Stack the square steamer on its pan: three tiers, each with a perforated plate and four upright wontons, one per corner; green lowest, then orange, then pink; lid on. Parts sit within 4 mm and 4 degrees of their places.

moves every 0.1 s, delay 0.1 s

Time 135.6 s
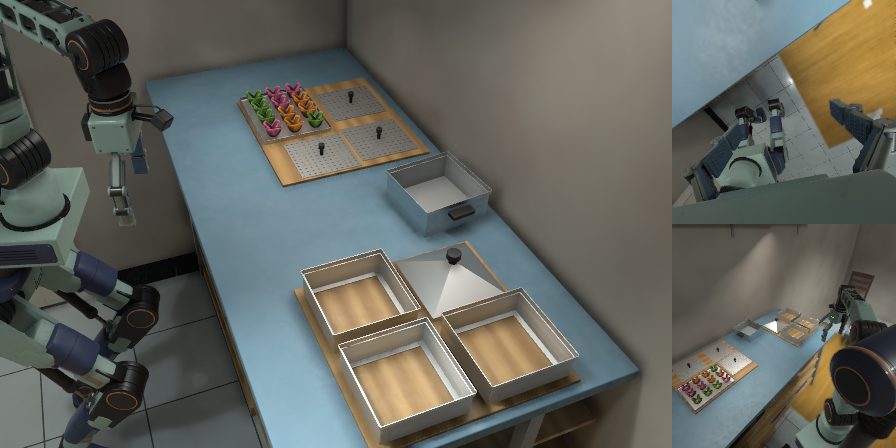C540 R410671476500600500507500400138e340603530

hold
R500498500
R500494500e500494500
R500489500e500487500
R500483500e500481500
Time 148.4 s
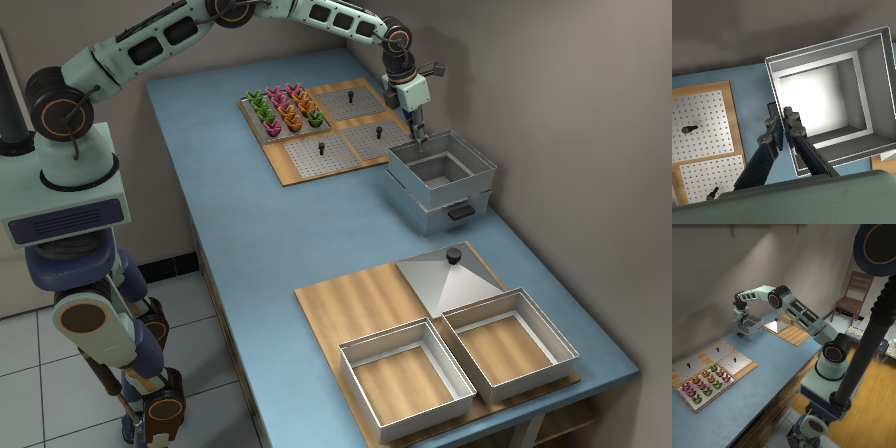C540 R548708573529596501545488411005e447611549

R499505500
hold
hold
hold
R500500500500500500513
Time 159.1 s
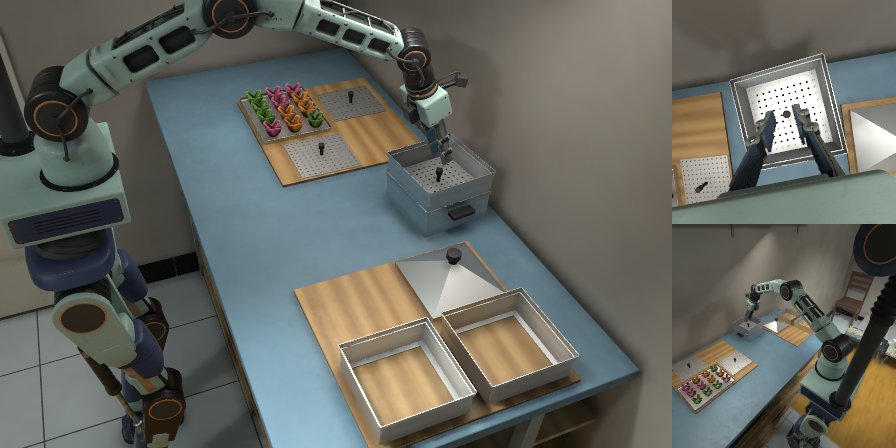C540 R556698554531593517546501411037e450605530

R468490530500501500500e476471520
R461497536500502500500e473472524
R460499537
R461501535499501500500
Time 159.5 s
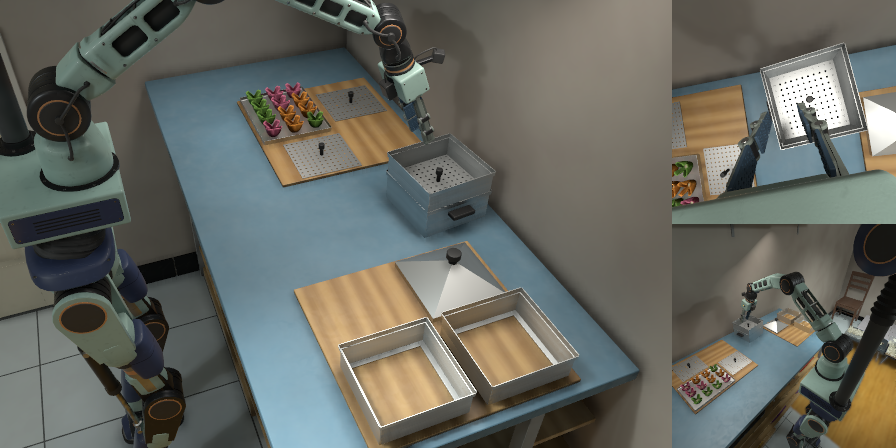C540 R543692567533593517544501410048e440592537

R460502536500502500500
R460504536
R460507536500502500500
R461509536
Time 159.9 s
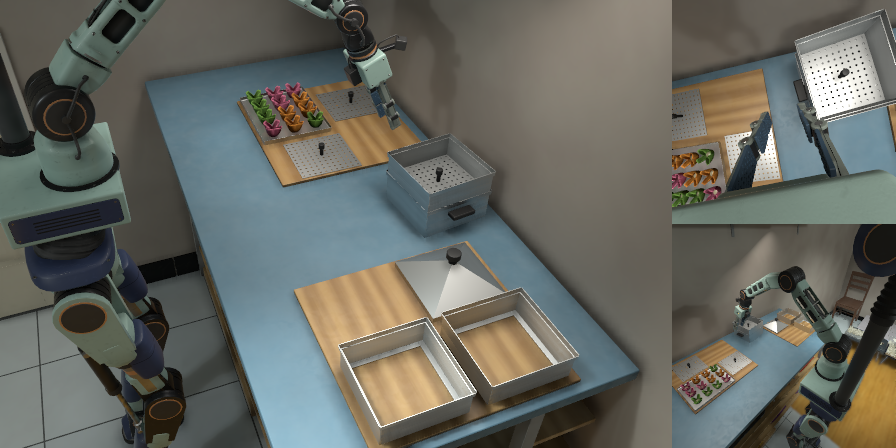C540 R526692582534593516542500409048e429584546

R461510536500501501500
R461509536500502500500
R462509535500502500500
R460510536500501500500
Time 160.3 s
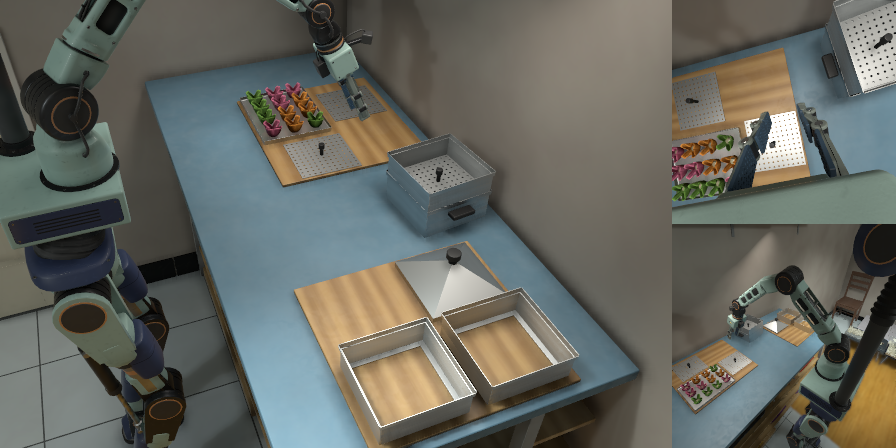C540 R509696598535593515539500408048e419582556

R460510536500502500500
R461510535
R461510536500501500500
R461510535500502500500
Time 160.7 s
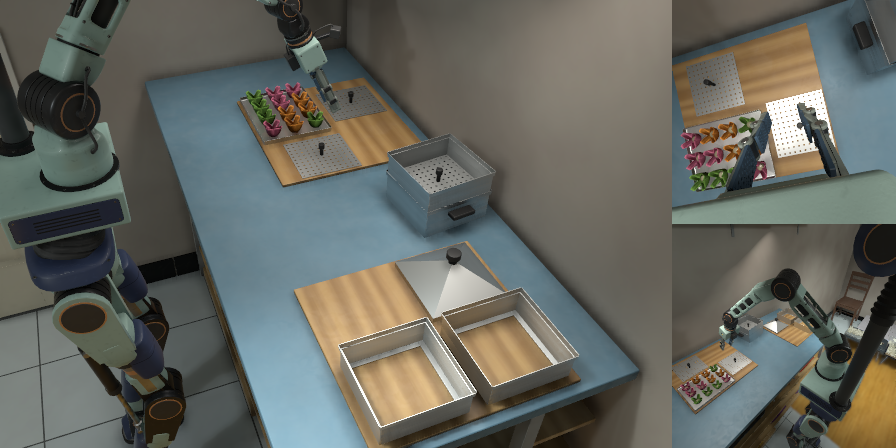C540 R492700614536592514537500407048e408582566

R461509535500502500500
R461509536500502500500
R462509536
R462510535500501499500
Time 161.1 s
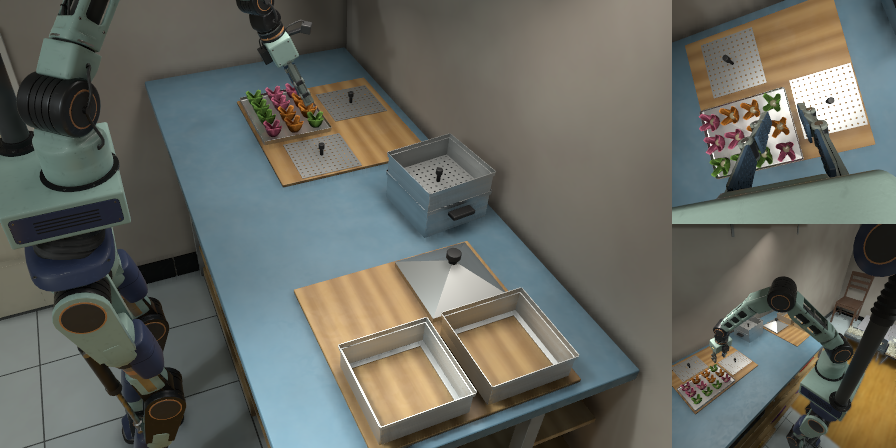C540 R475705630536592513534500406048e396585576

R461510535500502499500
R460510536
R461509536501501500500
R462509535501502500500
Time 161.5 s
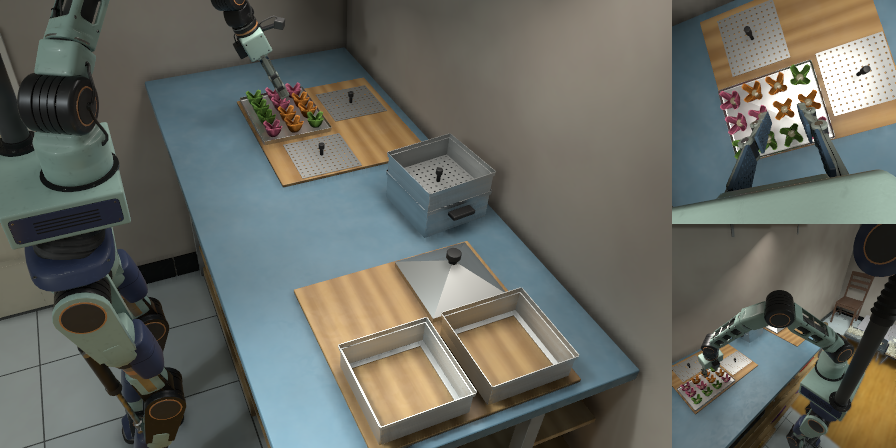C540 R461708644537592512532499405048e384592585

R461510535
R463513534500501499500
R468516530500502499500
R479516520
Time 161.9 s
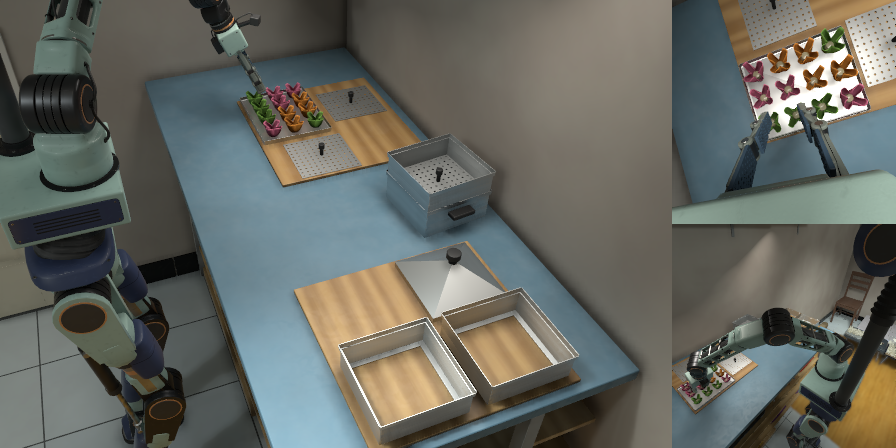C540 R442713661538592511530500405048e373601592

R489514510
R496509503
R499503501
hold
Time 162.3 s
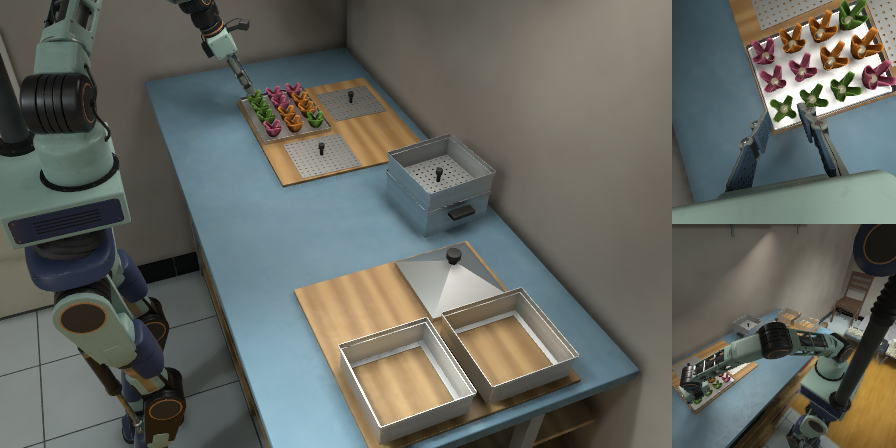C540 R436719667539591511528499404048e370607596

hold
hold
R500503501501501500500
R500506501501502499500
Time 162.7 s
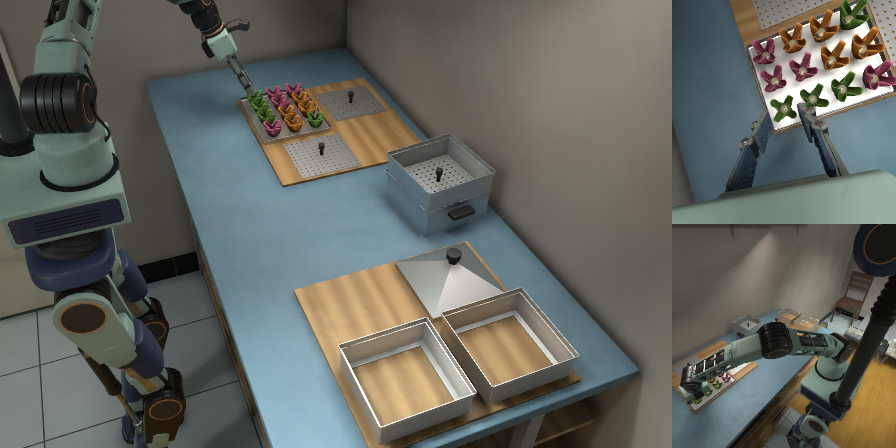C540 R436719667539591511529500404048e370607596

R500509501500502499500
R500510500500501500500
R501508500
R501504500
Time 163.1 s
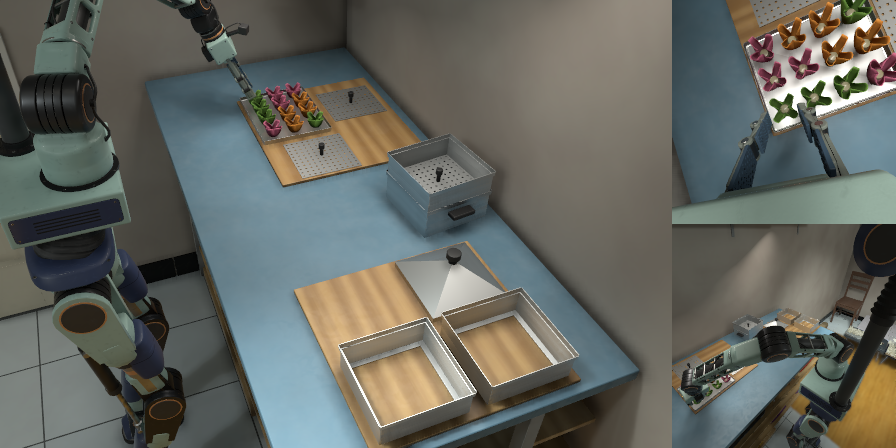C540 R436723668540591511526500404048e370610597

R500502500
hold
R500500499500500500493
R500500500
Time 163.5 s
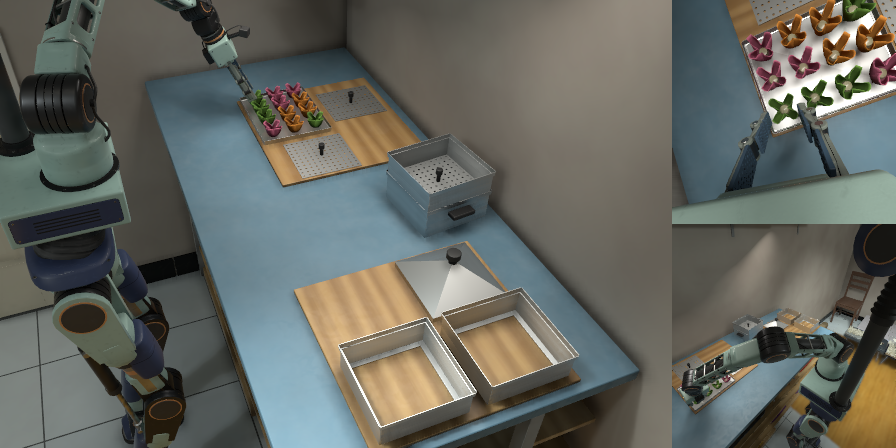C540 R436724668540591511526500404048e370611597

hold
hold
hold
hold
R500493500e496497499
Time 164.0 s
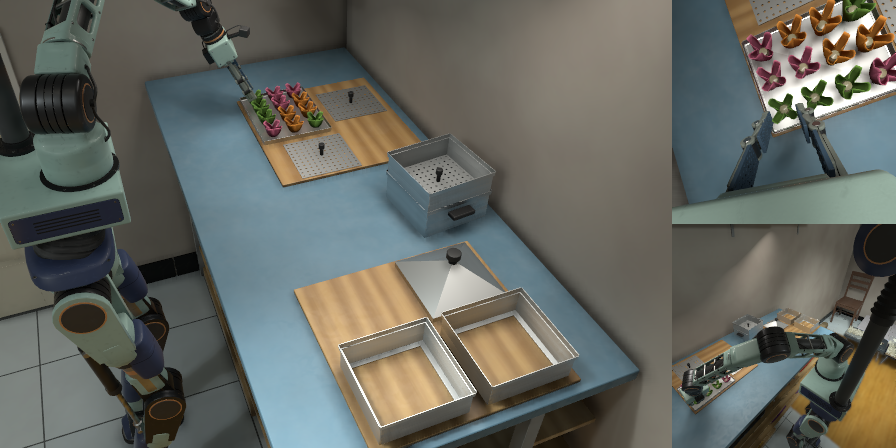C540 R436724668540591511526500404043e370611597

R501483499
R505469495
R511461490500499500500
R523466481
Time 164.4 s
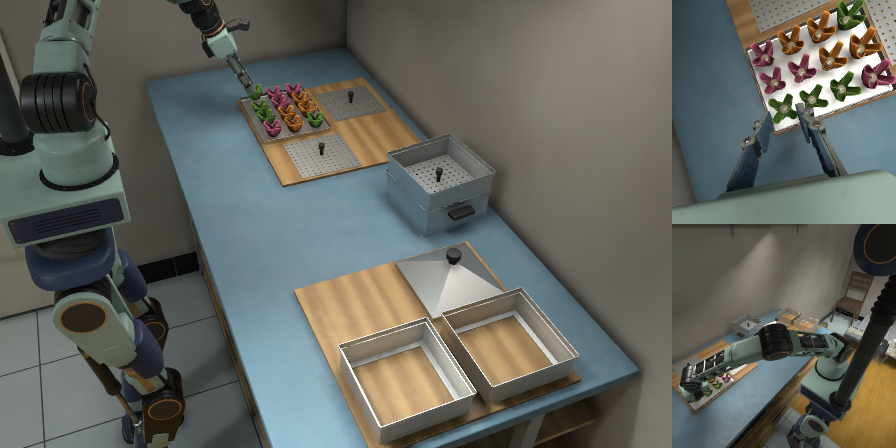C540 R436719667540591511526500404043e369606595

R535477472499499500500
R542485468499498500500
R542489467500498500500
R542491466500498500500
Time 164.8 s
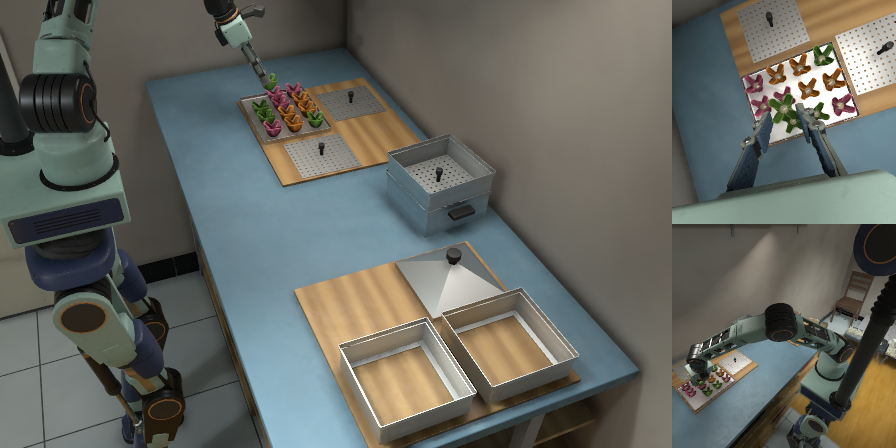C540 R450705656539591512529500404043e376594588

R542492466500498500500
R542492466500498500500
R542491467500498500500
R542491467
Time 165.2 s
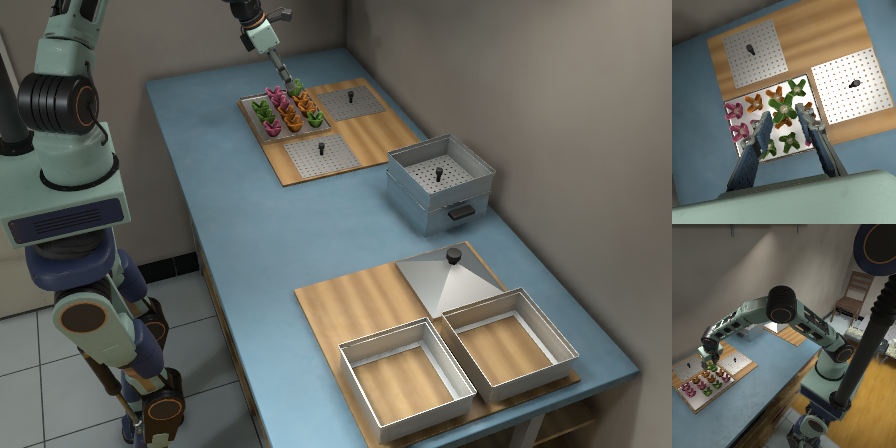C540 R469701640539591513532500405043e388587581

R542492466499498500500
R542491466500498500500
R541491467500498500500
R542491466500498500500
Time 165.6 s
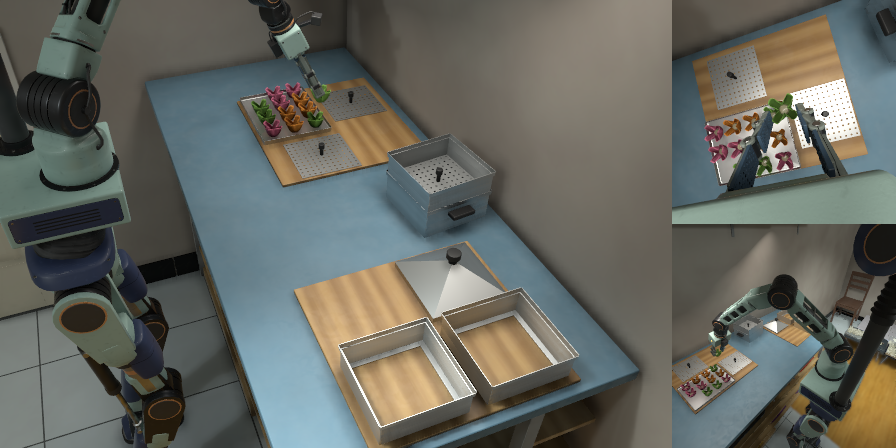C540 R487698625538591514534500406043e401583572

R542492466500498500500
R544491465500498500500
R542491467500498500500
R542491466500498500500
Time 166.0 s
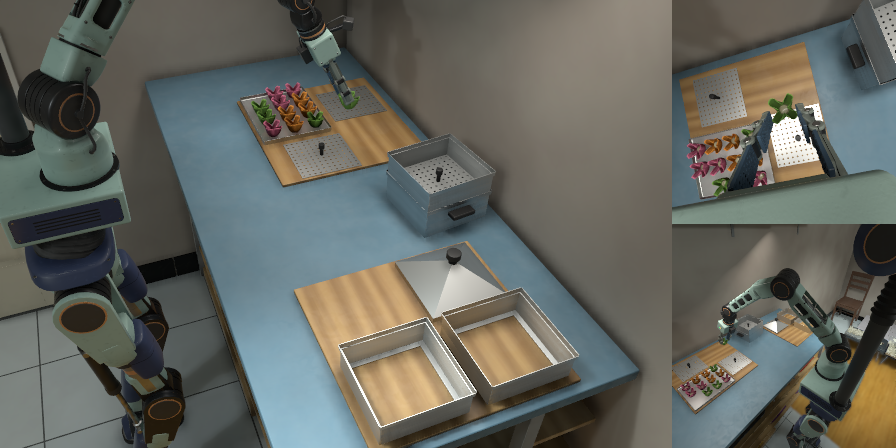C540 R505694610537591515537500407043e414582562

R542492467
R543491465501498500500
R543491466
R542491466500498499500
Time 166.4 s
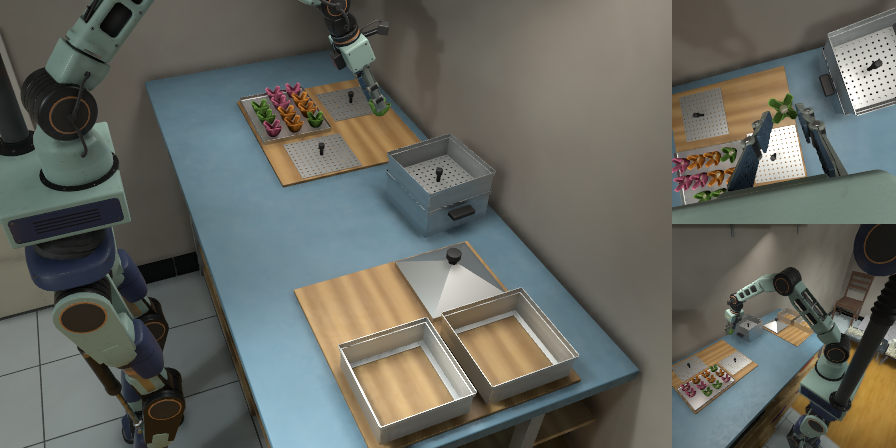C540 R523690595536592517540501408043e426585552

R542492466500498499500
R542494466500498499500
R544497465500498500500
R541503468500498500500
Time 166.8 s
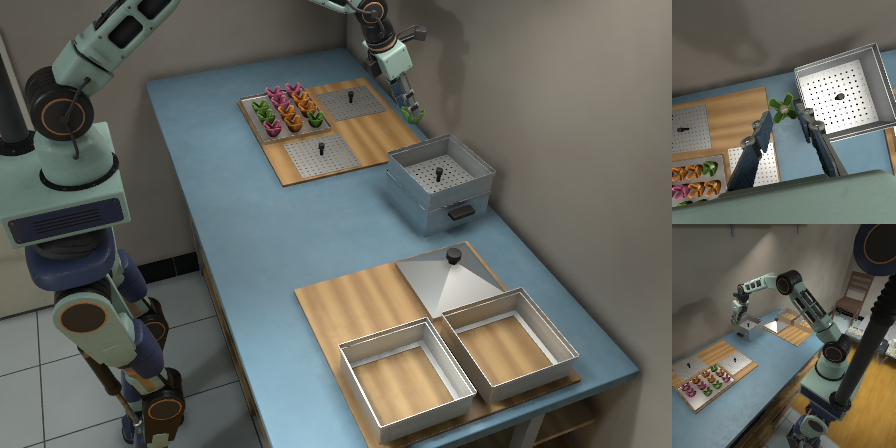C540 R542687580536592518543500410043e437591543

R537508470
R526512479501499499500
R514513489
R505508497500500499500
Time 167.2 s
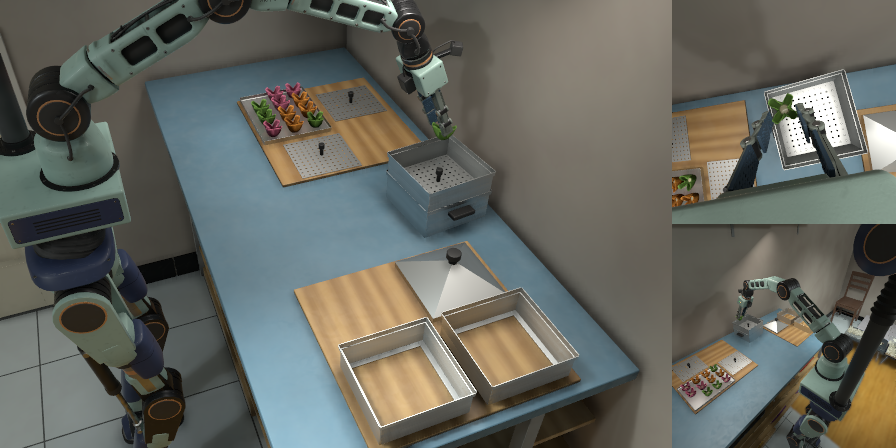C540 R557690567535592519545501411043e448604536

hold
R500499500
hold
hold
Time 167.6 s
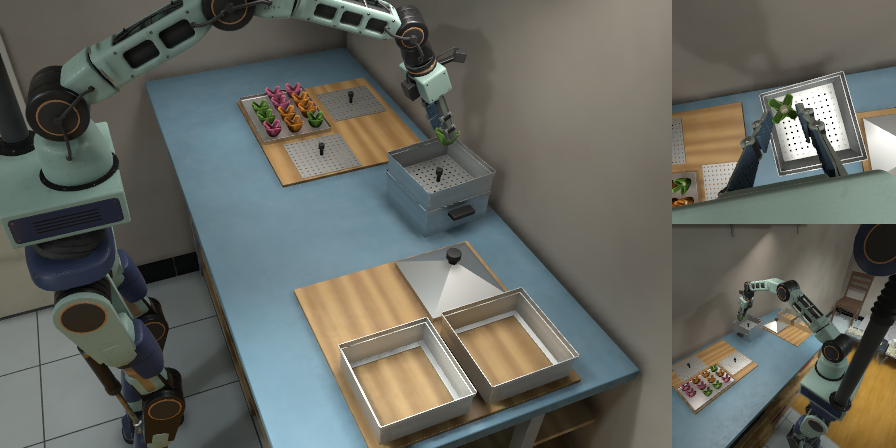C540 R558692566536592519545501411043e449606535

hold
R501511501499501501500
R501522501
R501530501
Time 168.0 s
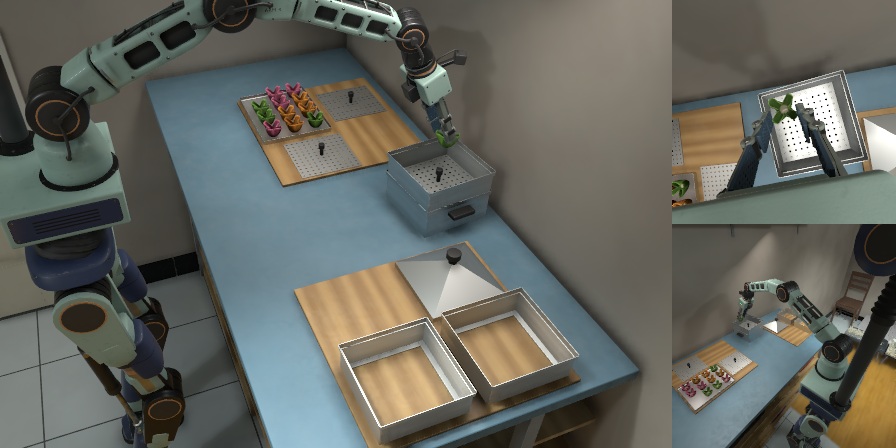C540 R558695566535592518545500411043e450607536

R501528500
R500524500
R500518500
R499512500
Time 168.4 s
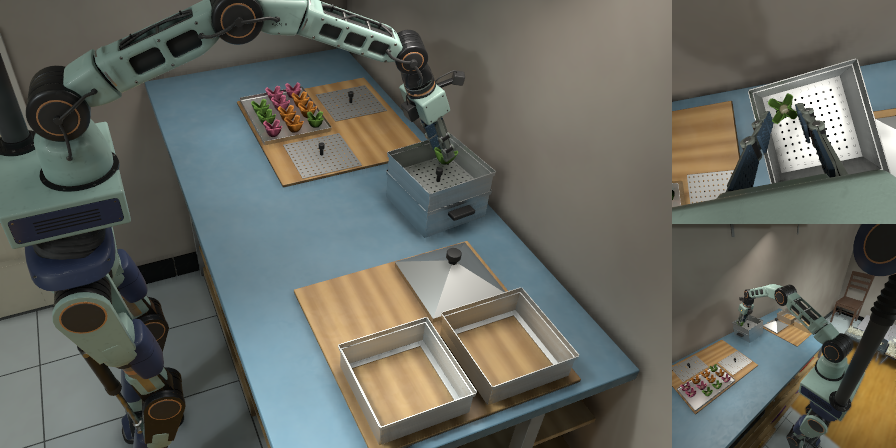C540 R559706566535592518545500410043e452612537

R500507500
R500503500
hold
R500500500500500501500
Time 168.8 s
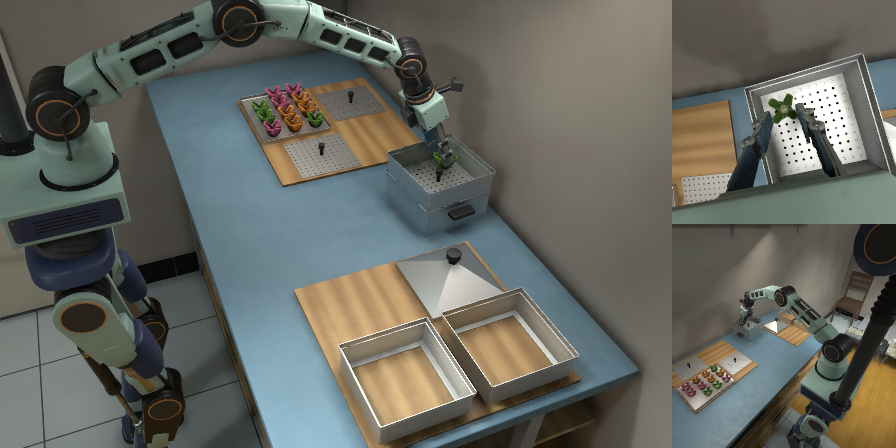C540 R558709566535592518545500410043e453614537

hold
hold
R500501499500500500504
hold
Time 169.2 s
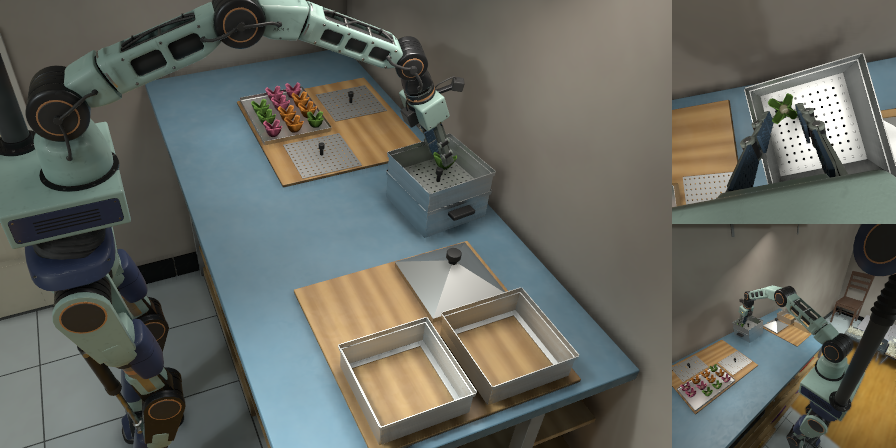C540 R558709566534592518545501410043e453614537

R500500500
hold
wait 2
R500492500
R500483500
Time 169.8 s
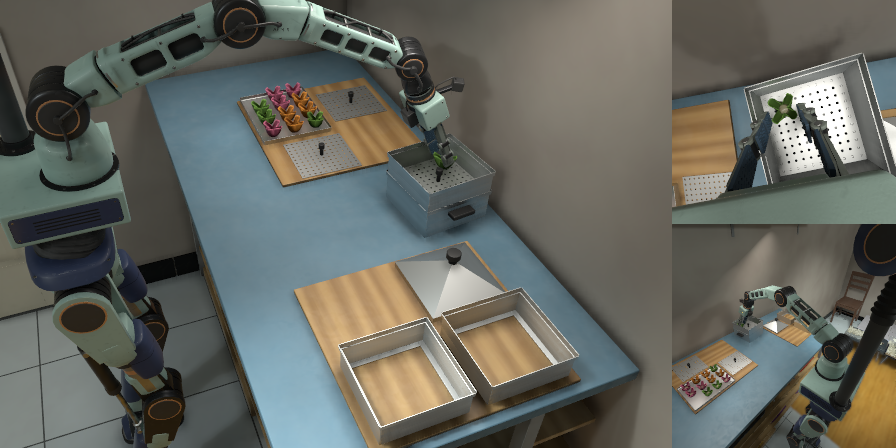C540 R559709566534592518545501410047e453614537

R498471501
R494465504e489480505
R483471512
R471482521500500499500
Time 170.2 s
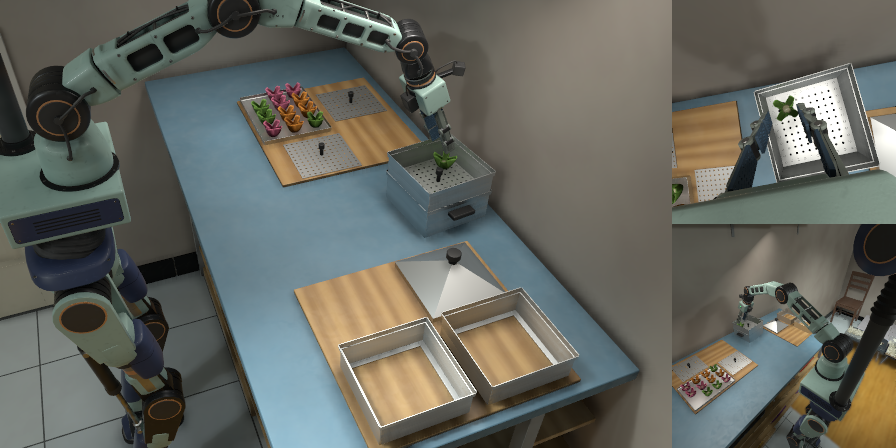C540 R557698567535592518544501410047e450608537

R461492527
R456498530500500499500
R454503532500500499500
R454506532500500499500
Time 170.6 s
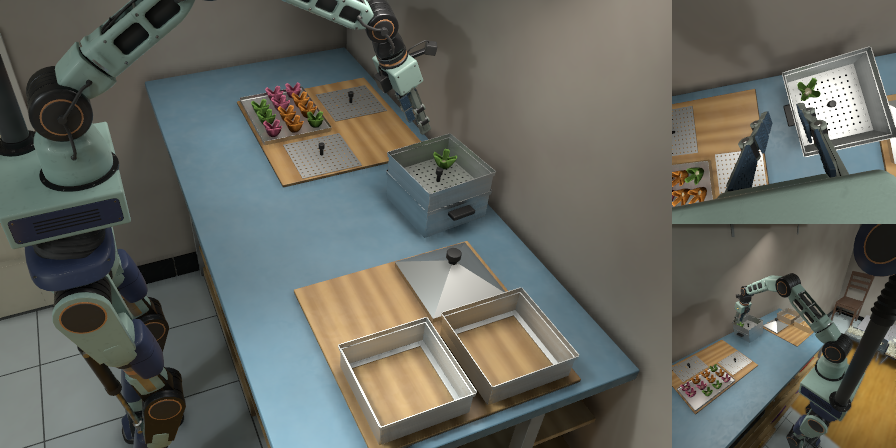C540 R542693578536591518544500410047e439593543

R454509531500500499500
R455511531501500499500
R456512531
R455512531500500500500
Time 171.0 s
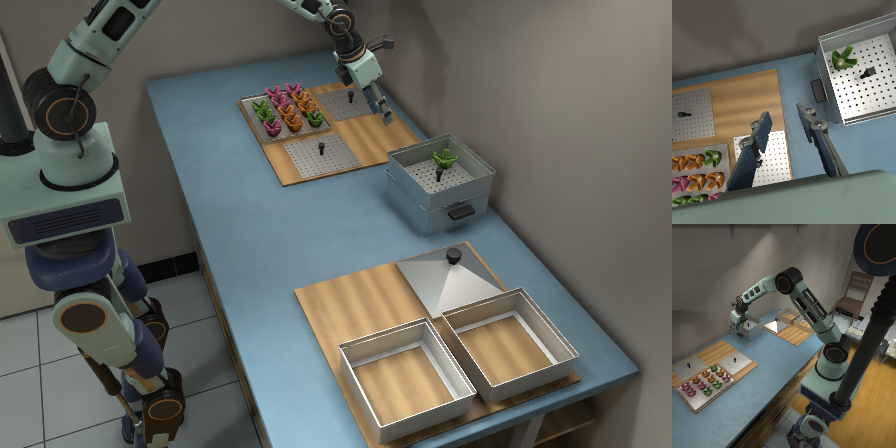C540 R523696592539590519544500410047e427585550

R456512532500500499500
R455513531
R456512531501500499500
R455512531
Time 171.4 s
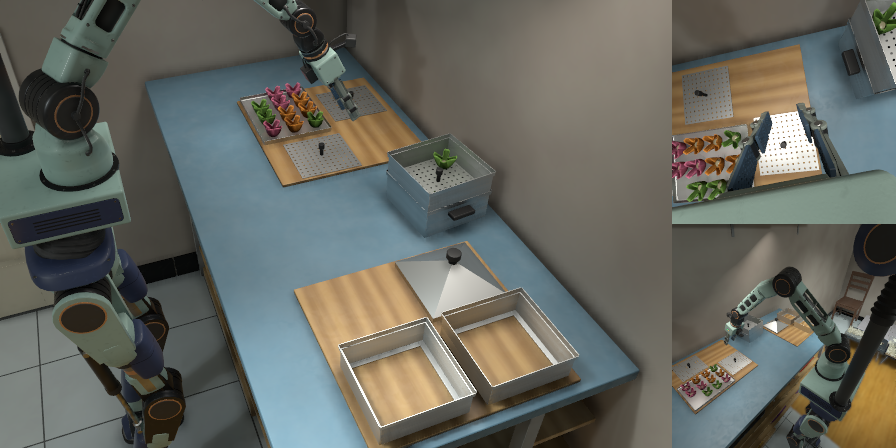C540 R503702606540589519544499410047e416582560

R455512531500500499500
R455512531500500499500
R455512531
R455513530500500499500
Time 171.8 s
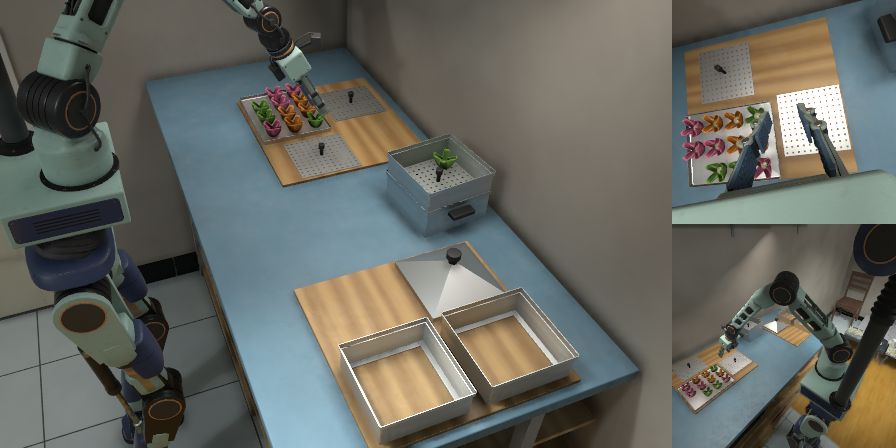C540 R484707620542588520544500410047e402582571

R456513530
R456512531501500499500
R458514529501500498500
R461516526
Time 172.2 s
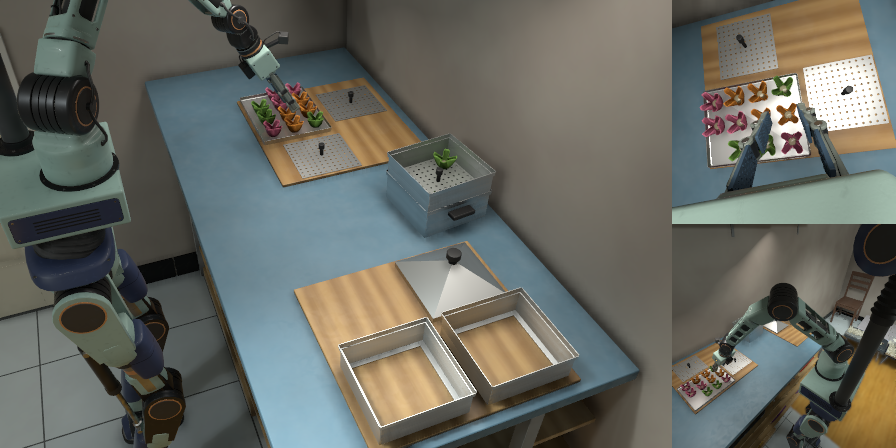C540 R465712633544588521544500410047e385587581

R474515518
R486514510
R495509504
hold
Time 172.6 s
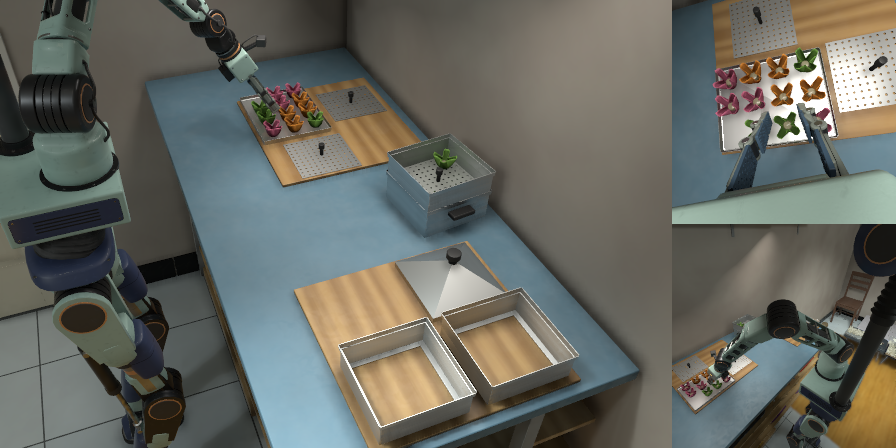C540 R453718642545587521544499410047e374594588

hold
hold
hold
R501503499500502499500
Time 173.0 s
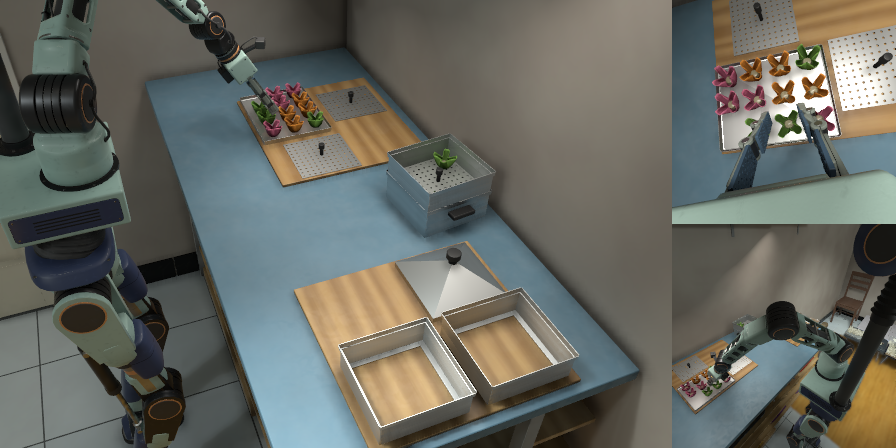C540 R452719642545587521544499410047e374594588

R502506499501503499500
R501508500
R501509499
R500508500
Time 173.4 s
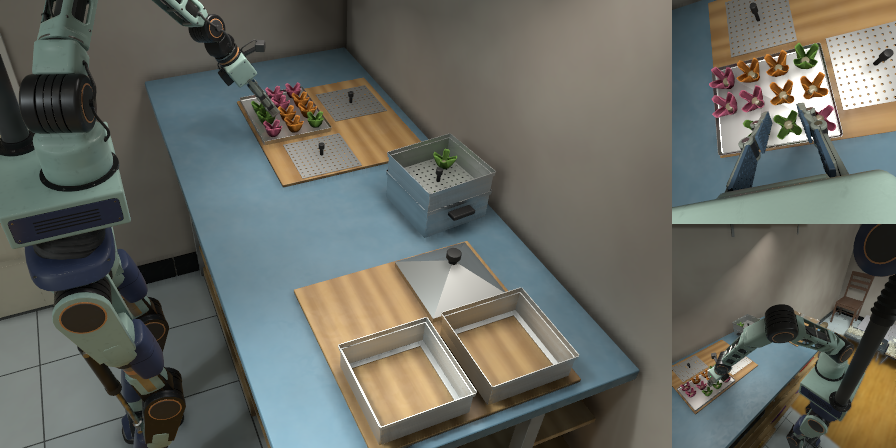C540 R453721642546586521542500409047e373596589

R500505500
R500502500
hold
R499500500500500500494
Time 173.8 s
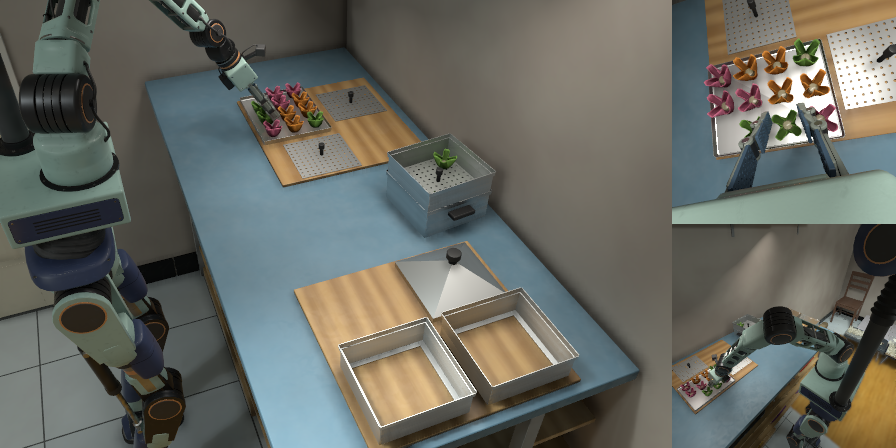C540 R453724642546586521542500409047e374598590

hold
R500500500
hold
hold
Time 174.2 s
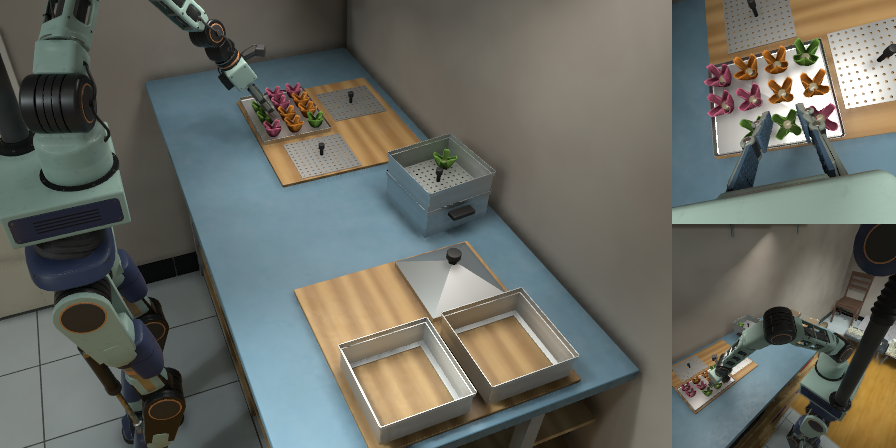C540 R453724642546586521542500409043e374598590

R500500500500500500497
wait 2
R500493500
R501483499
R505471496
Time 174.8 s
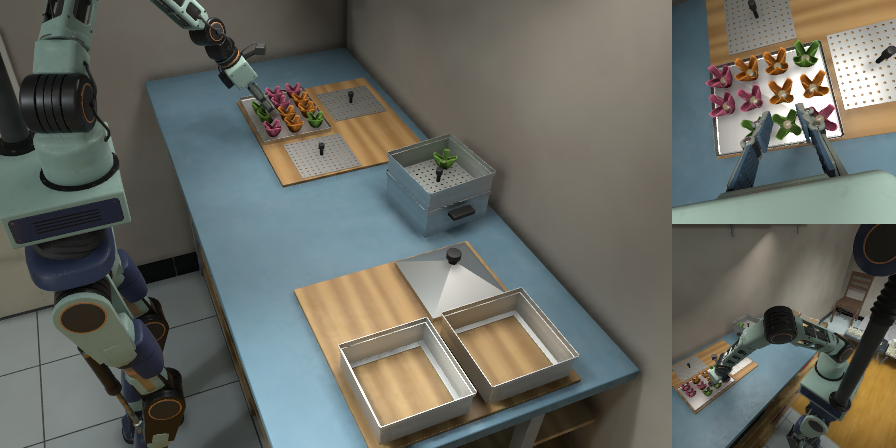C540 R453722642546586521542500409043e373597590

R511463492
R522466484
R533474476
R539483472
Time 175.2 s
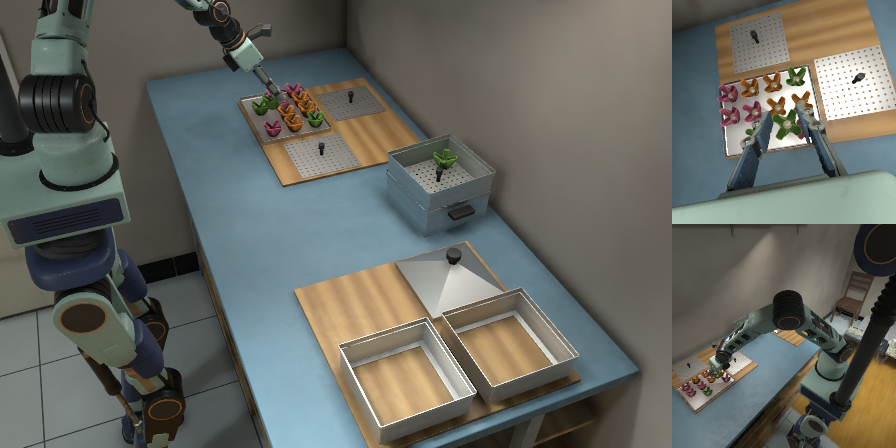C540 R460707636546586521542500409043e376587583

R542487471500499500500
R541490470
R542489469
R541489470
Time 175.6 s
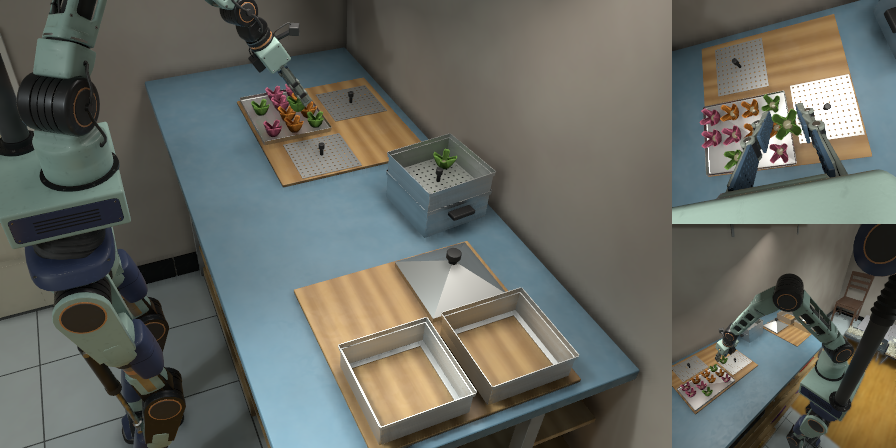C540 R478702623546586521543500409043e391581574

R543488469
R542489469
R542489469500499500500
R541489470
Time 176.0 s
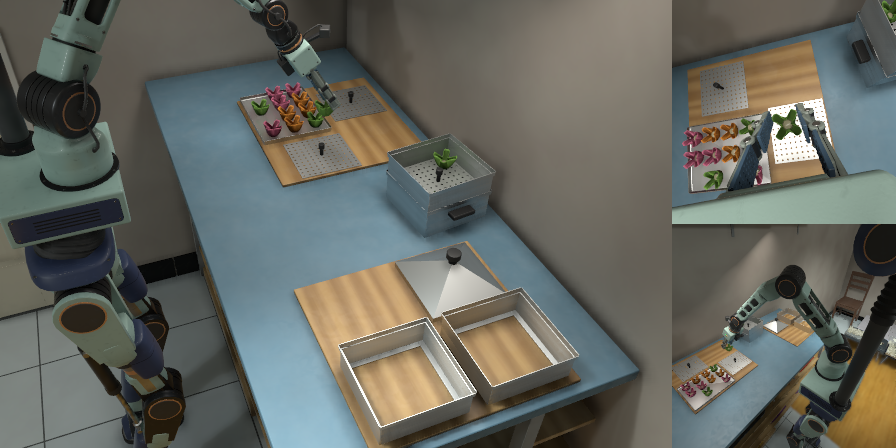C540 R496697609546586521543500410043e405578563

R543488469
R542489469
R542490470e524505479
R541490470e522506481
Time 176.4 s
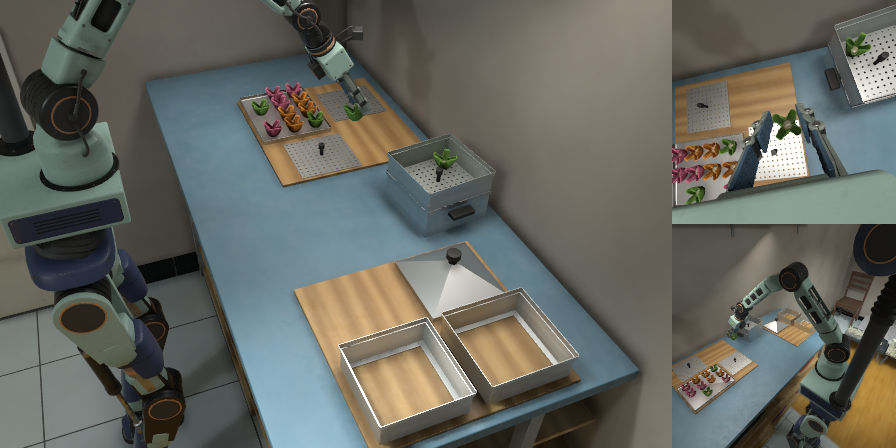C540 R514693596545587521543500410043e417578552

R542489469
R541490470500499499500
R542490469
R543493469
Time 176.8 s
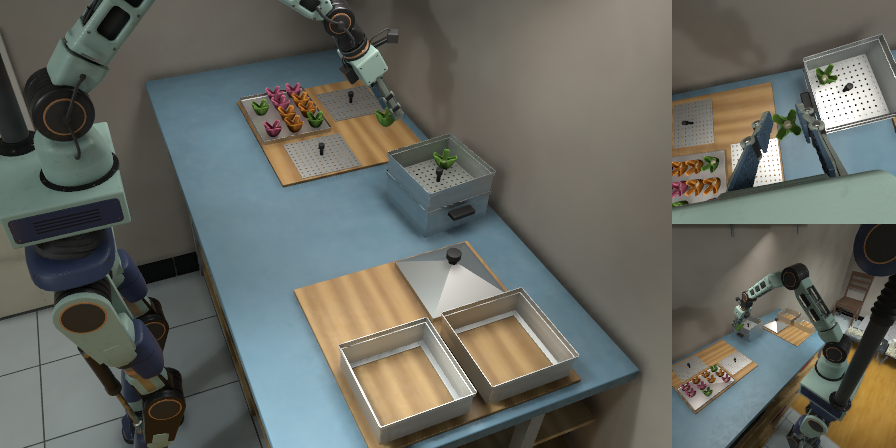C540 R532688582545587522544499410043e427581543

R543496468
R542499469
R542500468
R543501469501500500500
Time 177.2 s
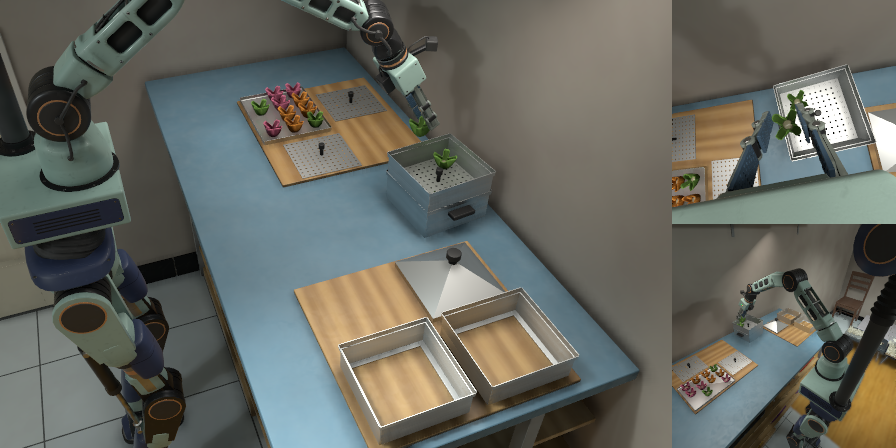C540 R550687568545587522544500410043e438589535

R543501469
R541505470
R536509474500499499500
R525511482
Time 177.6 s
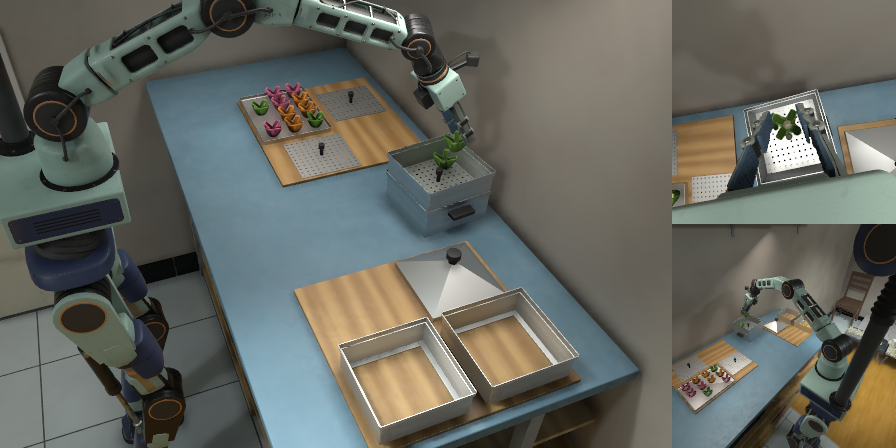C540 R568688554544587523545501411043e451605528

R514511491
R506506497
hold
hold
